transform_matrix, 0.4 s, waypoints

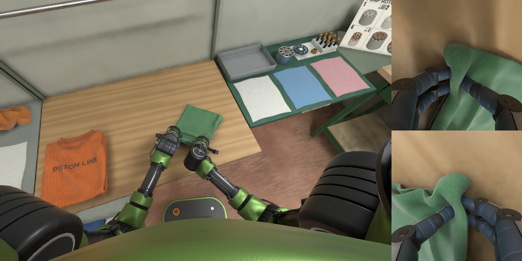R 421 -65 818, 25 -7 -96, -88 41 -26, 5, tips 0 -11 143, 12 12 145, -12 12 145. L 483 60 817, 24 -8 -97, 95 -18 26, 5, tips 0 10 143, 12 -12 144, -12 -12 145. Base. Head -5 63. Camera 93 -5 1675, 45 -4 -89, -9 -100 0
right matrix: -0.410 -0.876 0.254 0.421 -0.911 0.407 -0.069 -0.065 -0.042 -0.259 -0.965 0.818; gripper: 0.005; thumb: 0.000 -0.011 0.143; index: 0.012 0.012 0.145; middle: -0.012 0.012 0.145
left matrix: 0.190 0.951 0.245 0.483 0.981 -0.176 -0.079 0.060 -0.032 0.255 -0.966 0.817; gripper: 0.005; thumb: 0.000 0.010 0.143; index: 0.012 -0.012 0.144; middle: -0.012 -0.012 0.145
base: 0.000 0.000 0.000
head: -0.088 1.101

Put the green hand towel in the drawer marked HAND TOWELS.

right matrix: -0.410 -0.876 0.253 0.427 -0.910 0.409 -0.060 -0.069 -0.051 -0.255 -0.966 0.836; gripper: 0.000; thumb: 0.000 0.002 0.137; index: 0.012 0.002 0.141; middle: -0.012 0.000 0.140
left matrix: 0.190 0.951 0.242 0.487 0.981 -0.174 -0.088 0.059 -0.041 0.254 -0.966 0.836; gripper: 0.000; thumb: 0.000 -0.003 0.137; index: 0.012 -0.002 0.141; middle: -0.012 -0.002 0.141
